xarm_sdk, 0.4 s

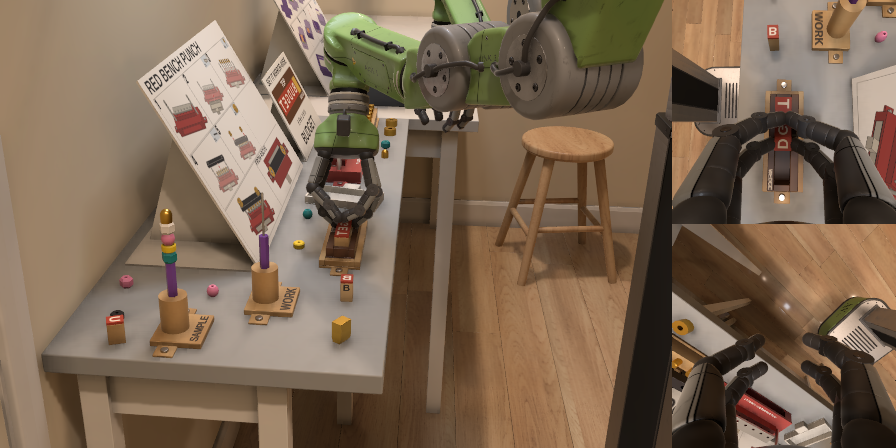R 188 -578 76, 0 0 -100, -67 74 0, 41, tips 18 -28 147, 18 29 147, -18 28 147, -18 -28 146. L 345 -157 51, 1 45 -89, 100 -4 -1, 0, tips 18 6 141, 18 -4 140, -18 -16 145, -18 14 145. Base. Camera 275 968 542, 7 -91 -40, -100 -7 0
right.set_servo_cartesian([188.3, -578.1, 75.8, -180.0, 0.0, -137.6])
right.set_gripper_position(275)
right.move_thumb(18.4, -28.1, 147.0)
right.move_index(18.4, 28.7, 147.0)
right.move_middle(-18.4, 28.1, 146.8)
right.move_ring(-18.4, -27.9, 146.2)
left.set_servo_cartesian([345.3, -157.3, 51.4, -179.3, -26.6, 87.6])
left.set_gripper_position(0)
left.move_thumb(18.4, 6.3, 140.9)
left.move_index(18.4, -4.4, 139.7)
left.move_middle(-18.4, -15.7, 145.4)
left.move_ring(-18.4, 13.9, 145.3)
base.move(0.0, 0.0, 0.0)

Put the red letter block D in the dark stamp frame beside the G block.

right.set_servo_cartesian([188.3, -578.0, 75.9, -180.0, 0.0, -137.6])
right.set_gripper_position(273)
right.move_thumb(18.4, -28.6, 147.2)
right.move_index(18.4, 28.8, 147.0)
right.move_middle(-18.4, 28.2, 146.5)
right.move_ring(-18.4, -28.7, 146.4)
left.set_servo_cartesian([345.5, -157.4, 51.4, -179.3, -26.6, 87.6])
left.set_gripper_position(86)
left.move_thumb(18.4, 12.4, 143.3)
left.move_index(18.4, -12.0, 143.6)
left.move_middle(-18.4, -7.6, 142.8)
left.move_ring(-18.4, 5.5, 142.6)
base.move(0.1, -0.1, 0.0)
